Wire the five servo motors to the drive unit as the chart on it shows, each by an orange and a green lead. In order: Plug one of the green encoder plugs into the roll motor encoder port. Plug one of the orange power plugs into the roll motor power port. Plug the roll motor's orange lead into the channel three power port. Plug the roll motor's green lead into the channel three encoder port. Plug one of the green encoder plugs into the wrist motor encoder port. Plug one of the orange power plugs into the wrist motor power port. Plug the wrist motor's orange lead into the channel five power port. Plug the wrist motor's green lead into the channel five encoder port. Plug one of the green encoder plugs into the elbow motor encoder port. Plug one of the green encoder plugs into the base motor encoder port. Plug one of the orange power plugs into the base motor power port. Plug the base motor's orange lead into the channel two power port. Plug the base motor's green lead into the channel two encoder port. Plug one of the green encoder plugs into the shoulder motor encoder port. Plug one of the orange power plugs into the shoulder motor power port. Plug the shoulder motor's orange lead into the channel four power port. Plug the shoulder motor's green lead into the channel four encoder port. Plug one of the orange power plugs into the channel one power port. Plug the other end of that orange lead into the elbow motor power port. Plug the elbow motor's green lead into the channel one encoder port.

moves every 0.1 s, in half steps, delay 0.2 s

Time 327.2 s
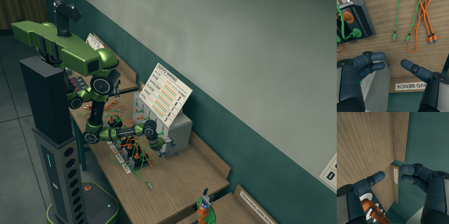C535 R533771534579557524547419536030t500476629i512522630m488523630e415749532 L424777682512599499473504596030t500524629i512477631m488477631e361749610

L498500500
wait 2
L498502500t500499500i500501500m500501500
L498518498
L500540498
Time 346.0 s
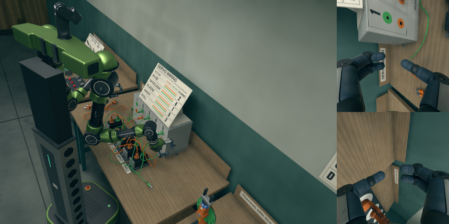C535 R533771534579557524547419536030t500476629i512522630m488523630e415751532 L430773682581558508444580479031t500524629i512477631m488477631e353752609

L464606610536550561500
L460600605534550563500
L459596601532550562500
L459588595528548560500
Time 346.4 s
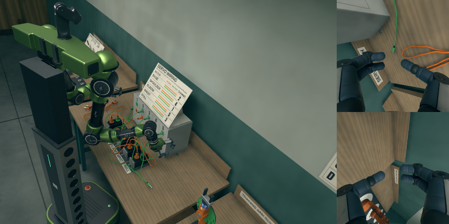C535 R533771534579557524547419536030t500476629i512522630m488523630e415751532 L423792701558582503419557513031t500524629i512477631m488477631e362748623

L462580587526546556500
L469566570523540548500
L476552552517532537500
L488532529510522523500
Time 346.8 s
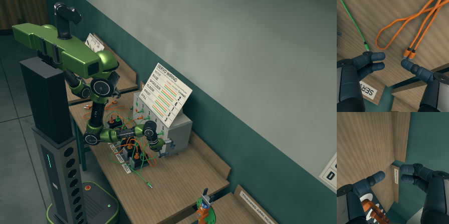C535 R533771534579557524547419536030t500476629i512522630m488523630e415751532 L414808719527596505413522544031t500524629i512477631m488477631e370741635

hold
L500504500
hold
hold
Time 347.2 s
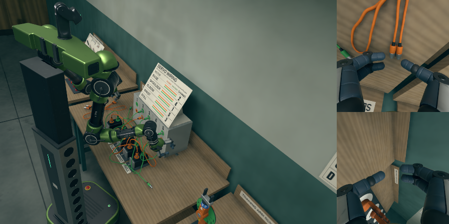C535 R533771534579557524547419536030t500476629i512522630m488523630e415751532 L411815727511599509418504557031t500524629i512477631m488477631e374737640

hold
hold
L500500498
hold
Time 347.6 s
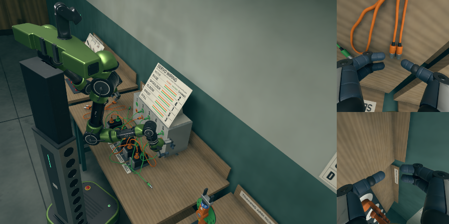C535 R533771534579557524547419536030t500476629i512522630m488523630e415751532 L411815727511599510418504558031t500524629i512477631m488477631e374737640

hold
hold
hold
hold
